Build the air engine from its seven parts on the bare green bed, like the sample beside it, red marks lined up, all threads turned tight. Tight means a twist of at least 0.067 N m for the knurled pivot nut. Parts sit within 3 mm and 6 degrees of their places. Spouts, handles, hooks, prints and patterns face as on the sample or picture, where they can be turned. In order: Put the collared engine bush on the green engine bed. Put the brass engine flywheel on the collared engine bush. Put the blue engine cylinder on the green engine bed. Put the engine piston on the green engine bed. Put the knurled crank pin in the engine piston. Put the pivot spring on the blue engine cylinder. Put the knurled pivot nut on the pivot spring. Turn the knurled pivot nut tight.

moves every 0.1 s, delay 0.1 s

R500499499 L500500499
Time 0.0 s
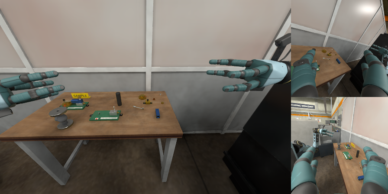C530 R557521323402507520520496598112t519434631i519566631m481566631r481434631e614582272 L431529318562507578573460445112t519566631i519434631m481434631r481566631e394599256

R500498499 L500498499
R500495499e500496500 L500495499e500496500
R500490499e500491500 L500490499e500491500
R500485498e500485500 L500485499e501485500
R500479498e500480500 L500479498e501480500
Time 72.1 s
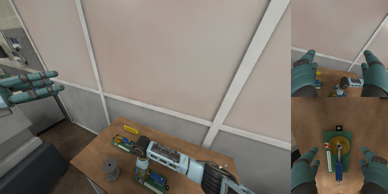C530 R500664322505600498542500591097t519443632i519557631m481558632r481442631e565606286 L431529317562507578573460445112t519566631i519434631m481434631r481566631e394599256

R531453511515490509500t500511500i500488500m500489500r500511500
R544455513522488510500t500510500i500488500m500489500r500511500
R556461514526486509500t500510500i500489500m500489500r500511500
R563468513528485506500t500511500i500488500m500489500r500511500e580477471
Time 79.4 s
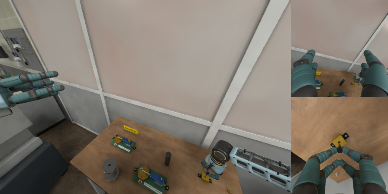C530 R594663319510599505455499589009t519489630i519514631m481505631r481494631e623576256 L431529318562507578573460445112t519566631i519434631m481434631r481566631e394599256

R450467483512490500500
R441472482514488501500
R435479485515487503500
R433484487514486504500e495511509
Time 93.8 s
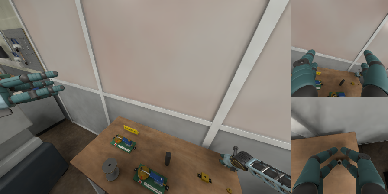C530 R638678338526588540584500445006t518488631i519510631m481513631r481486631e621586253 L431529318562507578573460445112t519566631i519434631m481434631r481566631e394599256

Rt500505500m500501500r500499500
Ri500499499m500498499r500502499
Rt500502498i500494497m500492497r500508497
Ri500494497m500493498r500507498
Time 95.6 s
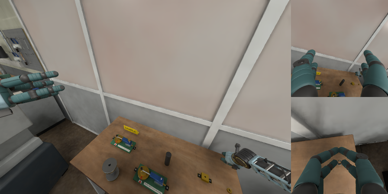C530 R638672338526588540584500445000t518492630i519505631m481512631r481487631e623582252 L431529318562507578573460445112t519566631i519434631m481434631r481566631e394599256

R483463496500495500500
R470455493499493499500i500497498
R455455490499491498500
R443459487499489498500
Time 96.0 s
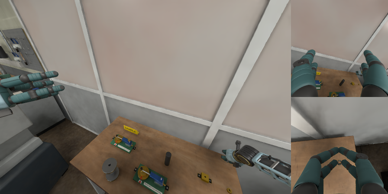C530 R634662337525588541586499449000t518492630i519505630m481512631r481487631e626574250 L431529318562507578573460445112t519566631i519434631m481434631r481566631e394599256

R435467485499487498500
R431474484498486498500
R429481484498485498500
R428485484498484499500
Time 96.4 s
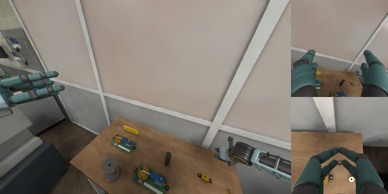C530 R617652334523588543591497459000t518492630i519505630m481512631r481487631e628565248 L431529318562507578573460445112t519566631i519434631m481434631r481566631e394599256

R427488484498483500500
R426490484498482502500
R426493484498482502500
R427495484499482503500
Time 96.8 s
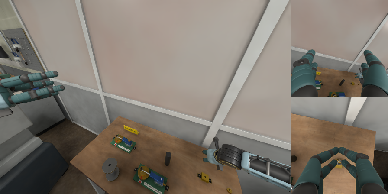C530 R591647328515588544597494478000t518492630i519505630m481512631r481487631e627569249 L431529318562507578573460445112t519566631i519434631m481434631r481566631e394599256

R427497484499482503500
R427498484499482504500e485537515
R427500484499483504500
R427501485500484504500
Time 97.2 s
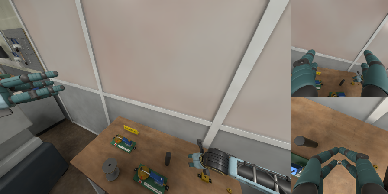C530 R567646323504589545600497498000t518492630i519505630m481512631r481487631e624580252 L431529318562507578573460445112t519566631i519434631m481434631r481566631e394599256

R427504484501485504500
R427507484502486503500
R429512484502488501500e460546519
R433516485502490500500e457543518
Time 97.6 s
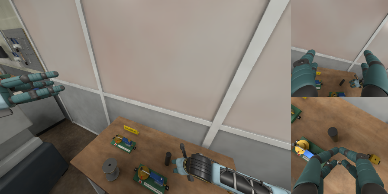C530 R543647318493589545599501515000t518492630i519505630m481512631r481487631e615595258 L431529318562507578573460446112t519566631i519434631m481434631r481566631e394599256

R447520488502492500500
R463521491
R480516494
R491509496
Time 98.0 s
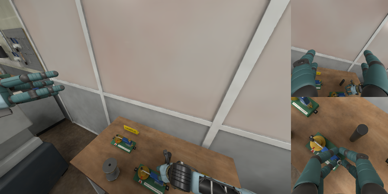C530 R525653314489588546597500524000t518492630i519505630m481512631r481487631e603607262 L431529318562507578573460446112t519566631i519434631m481434631r481566631e394599256

hold
hold
hold
hold
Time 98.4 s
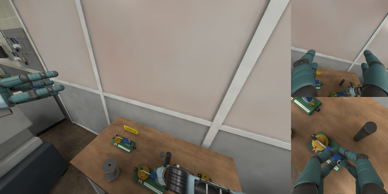C530 R522655314488588546597500525000t518492630i519505630m481512631r481487631e601609262 L431529318562507578573460445112t519566631i519434631m481434631r481566631e394599256

hold
R502500499
hold
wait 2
R501502499
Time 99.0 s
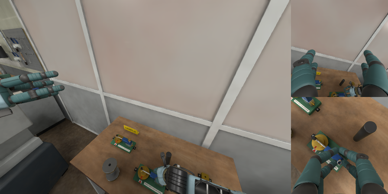C530 R523655314488588546597500525000t518492630i519505630m481512631r481487631e601609262 L431529318562507578573460445112t519566631i519434631m481434631r481566631e394599256

R501505499
R501507499
R501507499
R501507499
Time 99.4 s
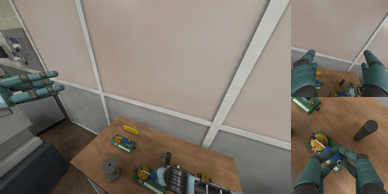C530 R523657314488588546597500525000t518492630i519505630m481512631r481487631e601609261 L431529318562507578573460445112t519566631i519434631m481434631r481566631e394599256

R501507499
hold
hold
hold
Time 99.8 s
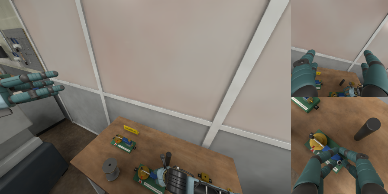C530 R523659314488588546597500525000t518492630i519505630m481512631r481487631e601609261 L431529318562507578573460445112t519566631i519434631m481434631r481566631e394599256

hold
R500506499
R500511498
R500513498
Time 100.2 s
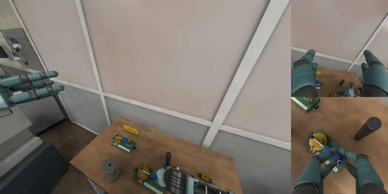C530 R523660314488588545597500525000t518492630i519505630m481512631r481487631e601609261 L431529318562507578573460445112t519566631i519434631m481434631r481566631e394599256

R500510499
hold
hold
hold
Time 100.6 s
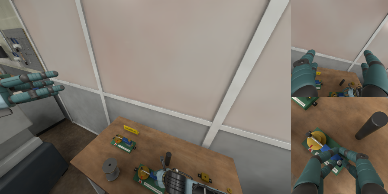C530 R523663313488588546597500525000t518492630i519505630m481512631r481487631e600610260 L431529318562507578573460445112t519566631i519434631m481434631r481566631e394599256

R501500499
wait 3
R500499499t501500500i500498499m500496498r500505498
R500498499t500494500i500506500m500501499r500499499
Rt500488501i500514501m500508500r500493500
Rt500487501i500516501m500509500r500491500
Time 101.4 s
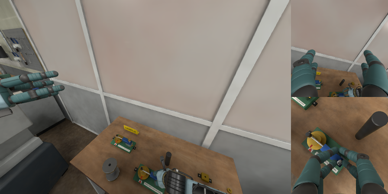C530 R523663313488588546597500525003t519489630i519508630m481514631r481486631e600610260 L431529318562507578573460445112t519566631i519434631m481434631r481566631e394599256

Rm500508500r500492500
Rm500504500
Rt500499500r500498500
hold
R501494499t500491500i500509500m500509500r500491500
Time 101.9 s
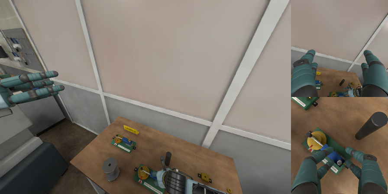C530 R523663313488588546597500525028t519478631i519522631m481522631r481478631e600610260 L431529318562507578573460445112t519566631i519434631m481434631r481566631e394599256

R501484499e502495506
R511478499499498499500
R530479497498494497500
R549485494497489494500
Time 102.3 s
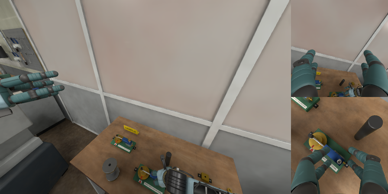C530 R523659313488588545597500525044t519469631i519530631m481530631r481470631e601609261 L431529318562507578573460445112t519566631i519434631m481434631r481566631e394599256

R563492492497485490500
R569497491498482486500
R571500491500480483500
R571501491501479479500
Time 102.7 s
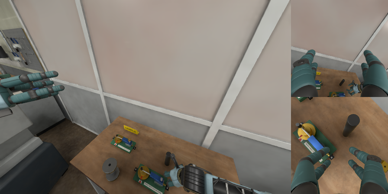C530 R541656311490591541592492539046t519469631i519531631m481531631r481469631e615595257 L431529318562507578573460445112t519566631i519434631m481434631r481566631e394599256

R571502492501477477500
R571504491500476475500
R571505491498476475500
R571505491496475476500
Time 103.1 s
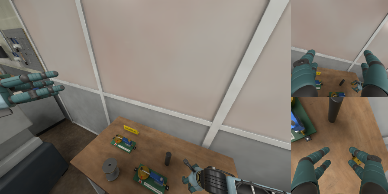C530 R564657309501591541574471560046t519469631i519531631m481531631r481469631e625578251 L431529318562507578573460445112t519566631i519434631m481434631r481566631e394599256

R571506491493475477500
R572508491488475482500
R572509491483475488500
R572511492477475495500
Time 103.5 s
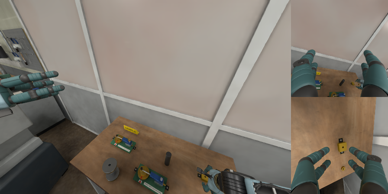C530 R587659306513592537545461580046t519469631i519531631m481531631r481469631e628564246 L431529318562507578573460445112t519566631i519434631m481434631r481566631e394599257

R572512494474476502500
R568516496475478506500
R563522496478480509500
R550527496483484508500
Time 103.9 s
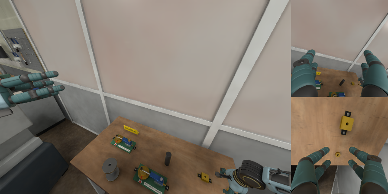C530 R611664304509599514521484597046t519469631i519531631m481531631r481469631e628557244 L431529318562507578573460445112t519566631i519434631m481434631r481566631e394599257

R534528496
R518523497495494503500
hold
R502506498
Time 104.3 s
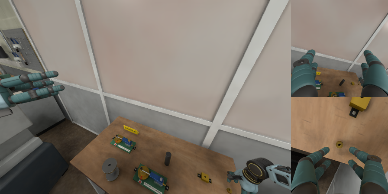C530 R624672303500600500507500600046t519469631i519531631m481531631r481469631e627565246 L431529318562507578573460445112t519566631i519434631m481434631r481566631e393599256

R500501498500500499500
R500500499
hold
hold
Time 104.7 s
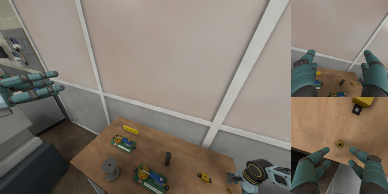C530 R625674302500600499506501600046t519469631i519531631m481531631r481469631e628567247 L431529318562507578573460445112t519566631i519434631m481434631r481566631e394599256

hold
hold
R499499499
R498499499
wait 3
